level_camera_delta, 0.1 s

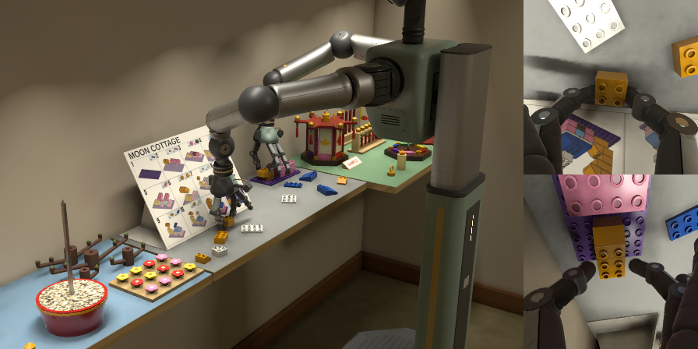R 11 763 2364, -4 98 -18, 81 -7 -58, 35, tips 0 -26 145, 23 88 140, 0 27 146, -23 81 144. L -107 792 1934, 4 100 4, -57 5 -82, 24, tips 0 22 144, 23 -97 134, 0 -20 146, -23 -96 134. Base. Camera 1603, 0 32 95, 100 0 0

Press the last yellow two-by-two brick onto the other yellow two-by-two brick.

R516475498502493499520t500489500i500510493m500508500r500517489 L514482516500510500485t500468484i500507505m500545472r500507505 B500500500
